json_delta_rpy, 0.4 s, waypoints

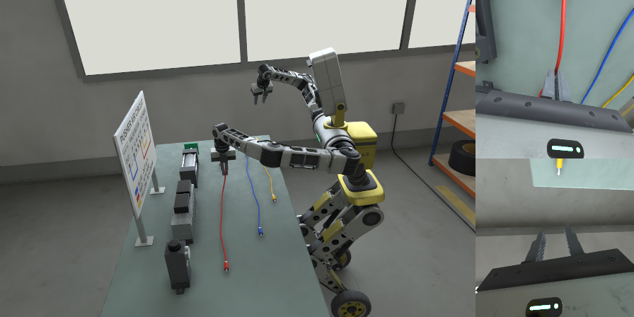R 351 -453 219, 14 -40 -91, 94 34 0, 38. L 545 37 64, 0 0 -100, -100 -8 0, 4. Base. Camera 430 1377 881, 3 -87 -49, -100 0 -7

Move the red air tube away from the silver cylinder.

{"right": {"position": {"x": -1.0, "y": -0.8, "z": 0.2}, "rotation": {"roll": -0.1, "pitch": 0.0, "yaw": 0.3}}, "left": {"position": {"x": 0.0, "y": 4.0, "z": -44.0}, "rotation": {"roll": 0.0, "pitch": -0.2, "yaw": 0.0}, "grip": 0.00}}
